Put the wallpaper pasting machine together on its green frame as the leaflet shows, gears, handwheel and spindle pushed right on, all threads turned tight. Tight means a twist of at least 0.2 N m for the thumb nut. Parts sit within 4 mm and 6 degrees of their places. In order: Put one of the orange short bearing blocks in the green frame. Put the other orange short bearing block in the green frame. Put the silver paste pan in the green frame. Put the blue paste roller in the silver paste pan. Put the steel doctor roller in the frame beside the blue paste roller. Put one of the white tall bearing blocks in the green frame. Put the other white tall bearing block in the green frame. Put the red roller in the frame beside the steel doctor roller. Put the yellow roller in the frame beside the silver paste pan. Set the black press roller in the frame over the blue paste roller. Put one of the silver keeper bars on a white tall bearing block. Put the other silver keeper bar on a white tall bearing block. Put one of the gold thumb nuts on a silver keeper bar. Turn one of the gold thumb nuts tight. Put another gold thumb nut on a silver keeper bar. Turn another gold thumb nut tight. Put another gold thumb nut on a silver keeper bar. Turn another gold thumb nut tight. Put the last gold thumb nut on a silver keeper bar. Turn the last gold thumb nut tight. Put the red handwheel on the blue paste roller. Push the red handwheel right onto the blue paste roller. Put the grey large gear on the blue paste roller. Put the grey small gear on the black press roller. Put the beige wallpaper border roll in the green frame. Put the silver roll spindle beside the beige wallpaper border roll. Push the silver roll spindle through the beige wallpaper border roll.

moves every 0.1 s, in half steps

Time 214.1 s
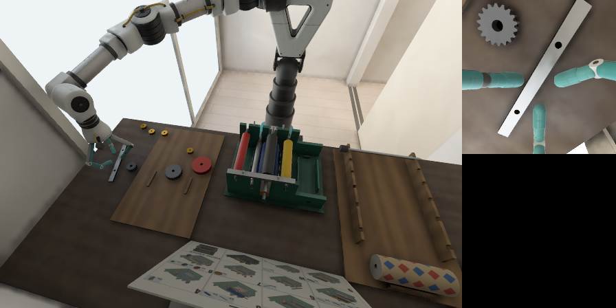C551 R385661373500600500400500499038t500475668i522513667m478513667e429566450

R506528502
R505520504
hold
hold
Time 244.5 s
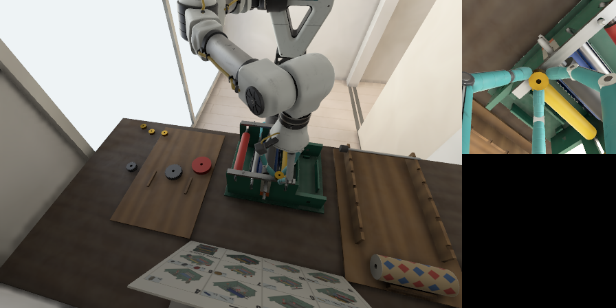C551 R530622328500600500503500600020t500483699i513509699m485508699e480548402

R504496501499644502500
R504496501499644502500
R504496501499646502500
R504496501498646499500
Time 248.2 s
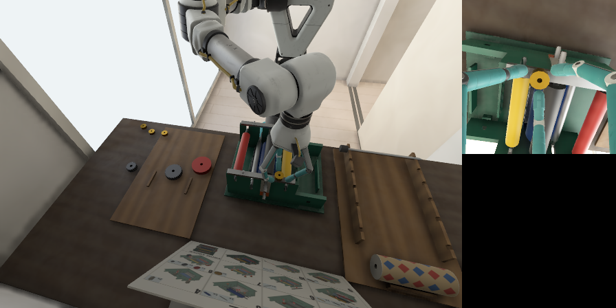C551 R530622328500600500415500553034t500477699i521512699m480511699e480548402

R502498501500346500500
R502498501500346500500
R502498501500346500500
R503498503500346500500
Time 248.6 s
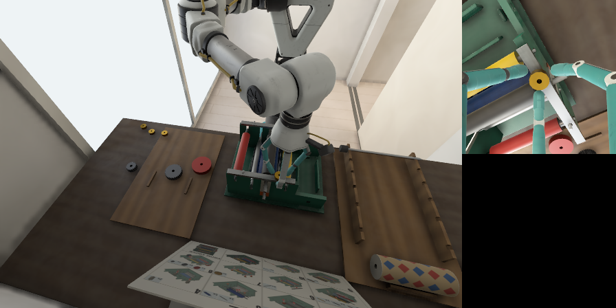C551 R530622328500600500408500460034t500477699i521512699m480511699e480549402

R503498503500344500500
R503498503500344500500
R502498501500346500500
R502498501500346500500
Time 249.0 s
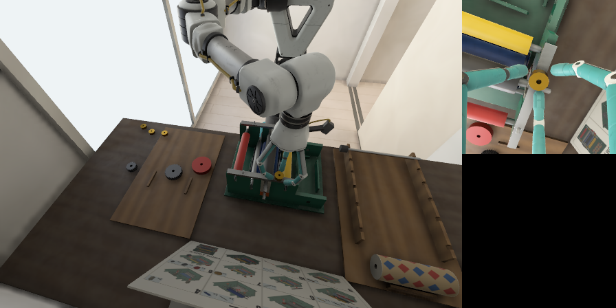C551 R530622328500600500471500404034t500477699i521512699m480511699e479550402

R502498501502354501500
R502498501502394501500
R503496503500440500500
hold
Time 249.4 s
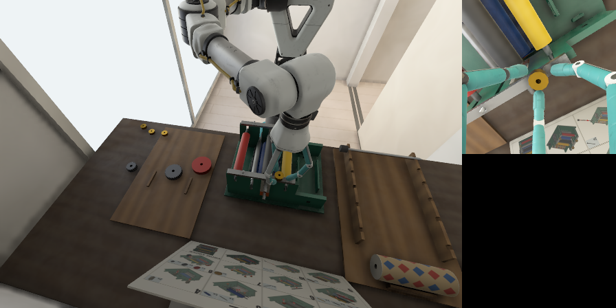C551 R530622328500600500525500403034t500477699i521512699m480511699e480550402

hold
R502498501499498502500
hold
hold
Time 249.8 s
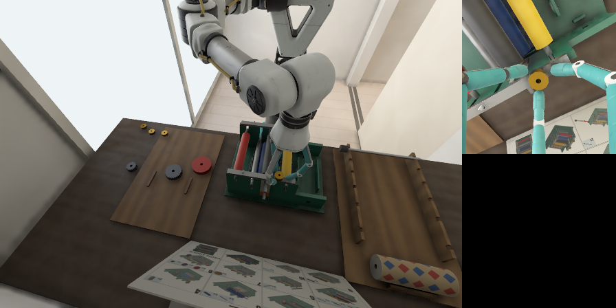C551 R530622328500600500528500404034t500477699i521512699m480511699e479550402

R503498503500502500500t500504500i496498500m504498500
R503498503500508500500
R503498503500524500500i496498500m504498500
R502498501500546500500t500504500i496498500m504498500
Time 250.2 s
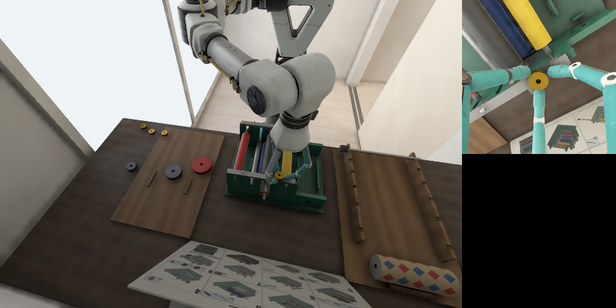C551 R530622328500600500521500402026t500481699i516510699m484510699e479550402

R502498501500580500500i497498500
R503498503500610500500t500501500m502498499
R503498503500630500500t500505498i493496497m507494497
R503498503500640500500t500509497i487494495m512490495
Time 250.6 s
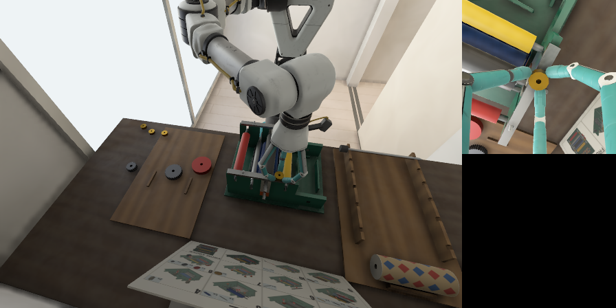C551 R530622328500600500463500407022t500483699i515508699m486510699e480550402

R503496503500642500500t500511496i485493494m515489494
R503496503500644500500m514489494e504494498
R503496503499644502500t500508497i487494495m513489494
R503496503499644502500m512489495
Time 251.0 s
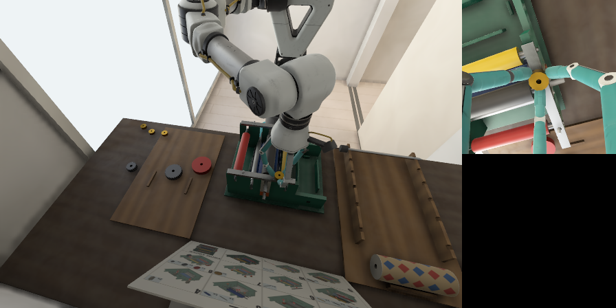C551 R530622328500600500408500462021t500483698i514508699m486510699e480549402

R503496503497644500500i487495496
R503496503498644499500t500509497i486494495m513489494
R503496503498644499500t500511497i483493494m516487493
R503496503500644500500t500509497i485494495m513488494
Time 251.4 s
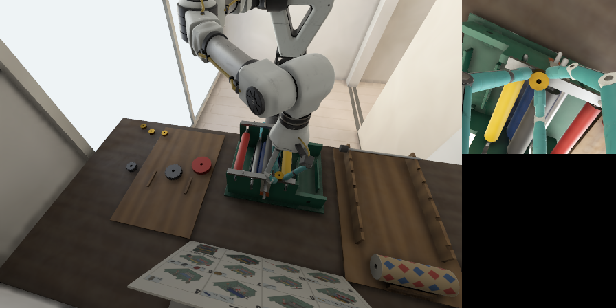C551 R530622328500600500405500531020t500484698i514508699m486509699e479549402

R503496503500644500500t500511497i483493494m515487493
R503496503500644500500t500512496i481492493m517486492
R503496503500644500500t500513496m518486492
R504496501499644502500i480491492
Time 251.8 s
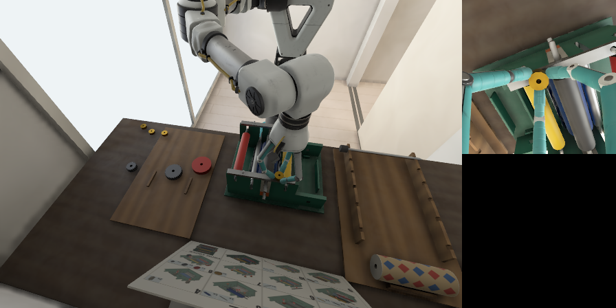C551 R530622328500600500456500590020t500484698i514508699m486509699e479549402

R504496501499644502500
R504496501499644502500
R504496501498644499500
R504496501498644499500e501492498
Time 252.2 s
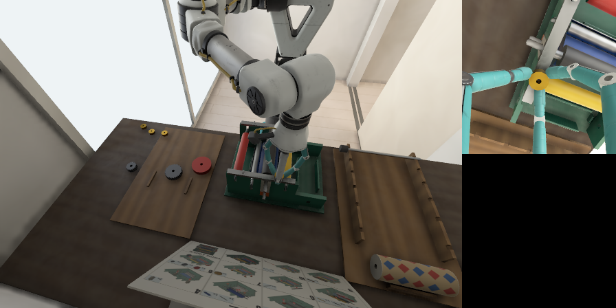C551 R530623328500600500543500590020t500484698i514508699m486509699e480548402

R504496501498644499500
R504496501500644500500
R504496501500644500500
R503496500500644500500
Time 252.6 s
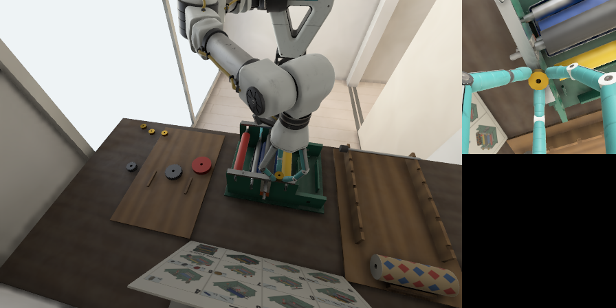C551 R530623328500600500591500541020t500483698i514508699m486509699e480547402

R503496500500644500500
R503496500500644500500i480493493
R502496501500644500500
R502496501499638502500
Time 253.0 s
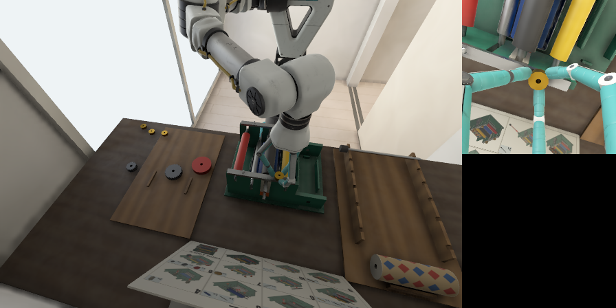C551 R530623328500600500589500454020t500483698i513508699m486508699e480546402

R502496501499600502500
Rt500511496i484494494m515488493
R502496501500522500500t500508498i487496496m512490495
hold
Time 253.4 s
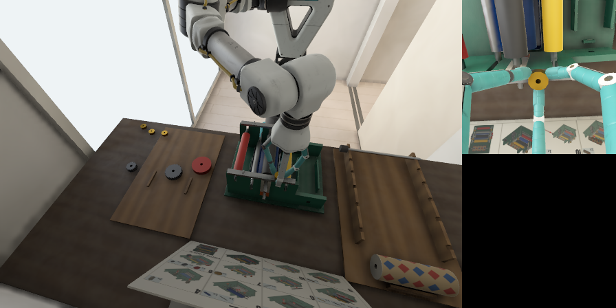C551 R530623328500600500568500427021t500483698i513508699m486508699e480546402

hold
Rt500509497
Rt500505499i493498498m506495498
R502496501500496500500t500501500i500500501m501500500
R502496501500484500500t500499500i501500500m499500500
R502498501500464500500t500498500i501501500m499500500
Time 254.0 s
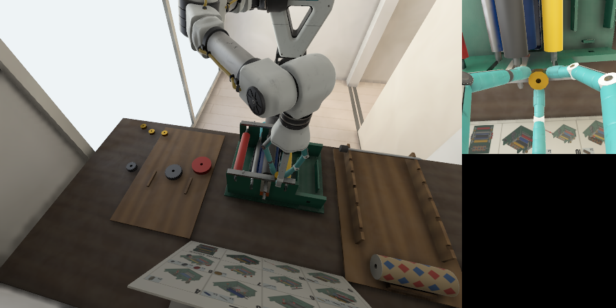C551 R530622328500600500570500428023t500481699i515509700m485509699e480546402

R503498503500432500500t500498499i501501499m498501499
R503498503500396500500t500497500i502501500m498502500
R503498503500368500500i502501500m498502500
R503498503500354500500i503502500m497501500
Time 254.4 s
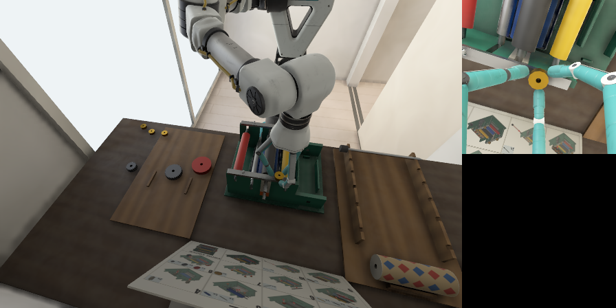C551 R530622328500600500595500469029t500478699i517510699m482510699e480546402

R503498503500348500500m497501500
R502498501500346500500t500499500i502501500
R500498503499346502500
R502498501499346502500i501500500
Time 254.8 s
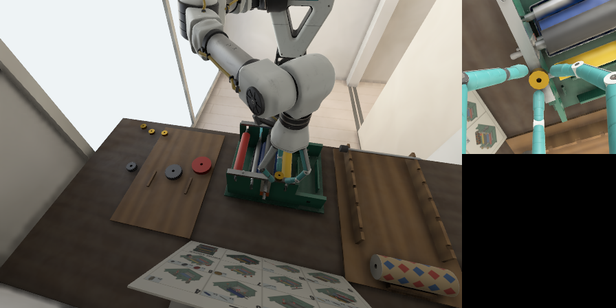C551 R530622328500600500591500542033t500477699i519512699m480511699e480547402

R503498503500346500500
R503498503502346501500t500499500
R503498503502346501500
R503498503500344500500
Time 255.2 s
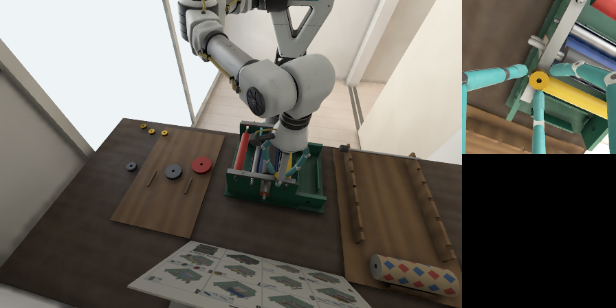C551 R530623328500600500517500599034t500476699i520512699m480511699e480548402

R503496503500344500500
R502496501500346500500
R502496501500346500500
R502498501500346500500
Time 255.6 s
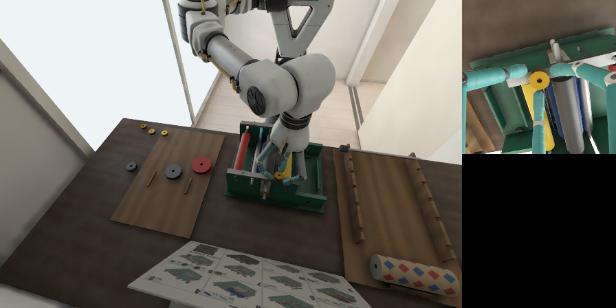C551 R530622328500600500445500583034t500476699i520512699m480511699e480549402

R503498503500346500500e499502502
R502498501500346500500
R502498501500346500500
R502498501500346500500
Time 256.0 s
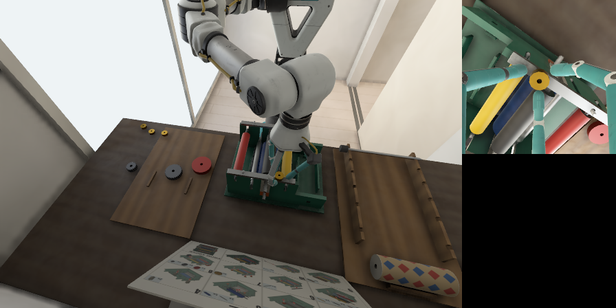C551 R530622328500600500400500502034t500476699i520512699m480511699e479549402

R503498503500346500500
R503498503500346500500
R503498503500344500500
R503498503502344501500
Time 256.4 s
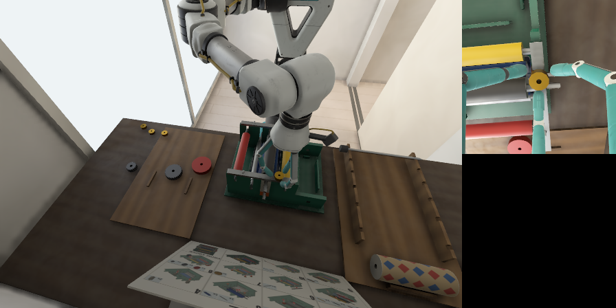C551 R530622328500600500434500425034t500476699i520512699m480511699e479550402

R502498501502346501500
R503498503500346500500
R502498501500372500500
R502498501500416500500
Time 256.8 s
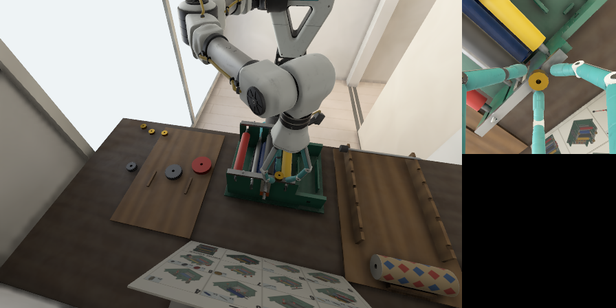C551 R530622328500600500511500401034t500476699i520512699m480511699e479550402

hold
hold
hold
hold
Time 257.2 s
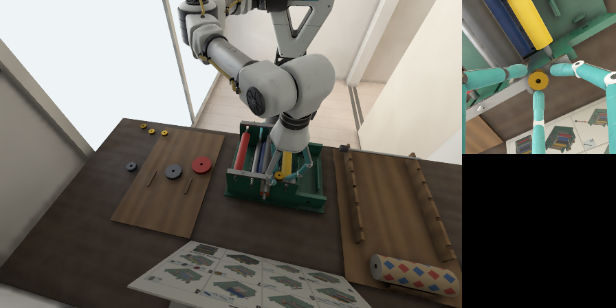C551 R530622328500600500529500404034t500476699i520512699m480511699e479550402

R503498503500502500500t500501500i498499500m502499500
R503496503500508500500t500507500i496498500m504498500
R503496503500524500500t500504500
R503498503500546500500t500503500i496498500m504498500
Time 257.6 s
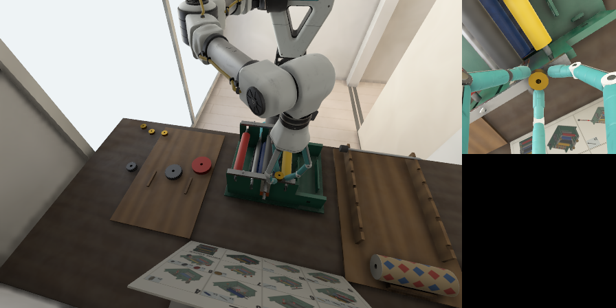C551 R530622328500600500524500403026t500481699i517510699m483510699e479550402

R502498501499580502500t500503500i496498500m504498500
R502498501499610502500i497498499m504498499
R502498501499630502500t500507498i492495497m509494497e502496501
R503498503500640500500t500510497i486493495m513491495
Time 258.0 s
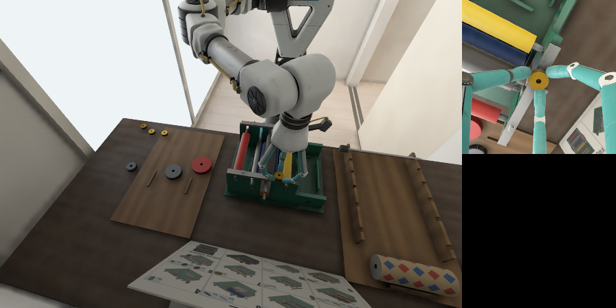C551 R530622328499600500463500407022t500482699i515508699m486510699e480550402

R503498503498644499500t500510496
R503498503498644499500i486494495m512491495
R503498503498644499500t500511496i485493494m514490494
R503496503500644500500t500512496i483491493m516488493
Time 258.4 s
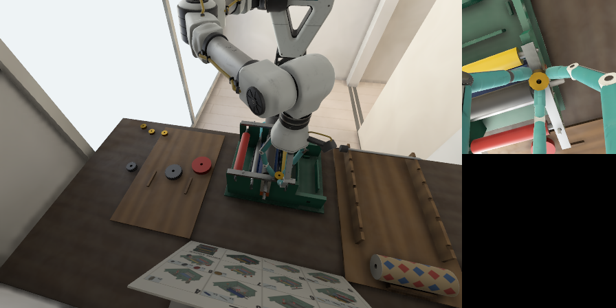C551 R530623328500600500408500462021t500483698i514508699m486509699e479550402

R503496503500644500500
R503496503500644500500t500513496i481490492m518487492
R503496503500644500500
R503496503500644500500
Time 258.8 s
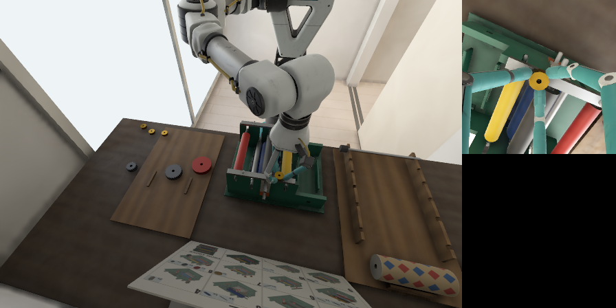C551 R530623328500600500408500540020t500484698i514508699m486509699e479549402

R503496503499644502500m517487492e502494501
R503496503499644502500
R503496503499644502500
R504496501498644499500
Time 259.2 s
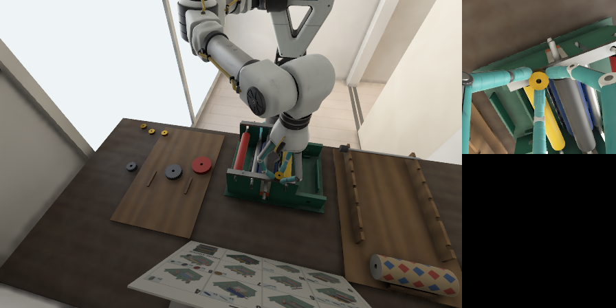C551 R530623328499600500465500594020t500483698i514508699m486509699e480548402

R504496501498644499500
R504496501498644499500
R504496501500644500500
R504496501500644500500
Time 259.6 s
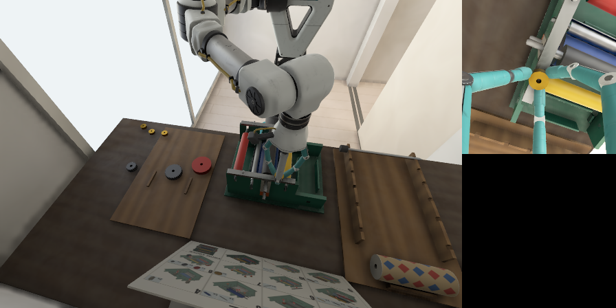C551 R530623328500600500543500590020t500483698i514508699m486509698e479548402

R504496501500644500500
R503496500500644500500i480492492m516488493
R503496500499644502500e506490500
R503496500499644502500
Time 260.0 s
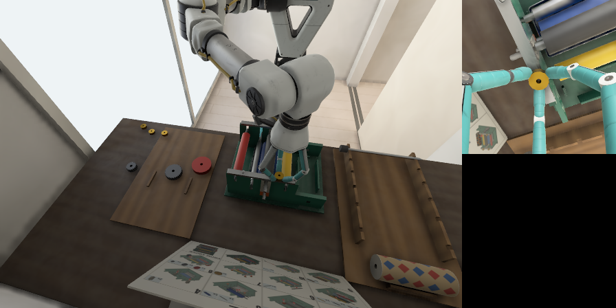C551 R530623328500600500591500541020t500483698i514508699m486509698e480548402

R504496501499644502500
R502498501498644499500
R502496501498644499500
R502496501498638499500
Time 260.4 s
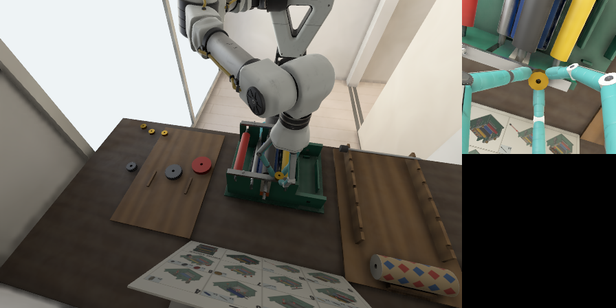C551 R530623328500600500589500454020t500483698i513508698m486508699e480546402

R502496501500600500500
R502496501500558500500
hold
Ri482491493m518489493
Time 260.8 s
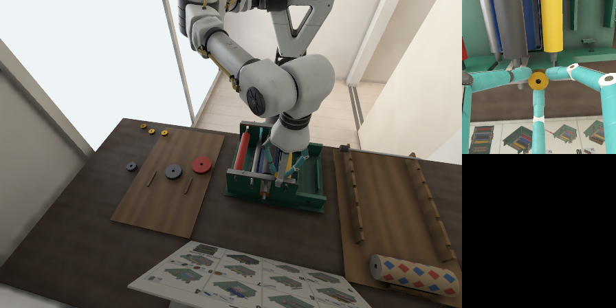C551 R530623328500600500568500426020t500483698i513508698m486508699e480546402

hold
hold
R502496501500496500500t500507498i491495497m509494497
R502496501500492500500t500499500i499500500m500499500
R502496501500474500500i501500500m499500500
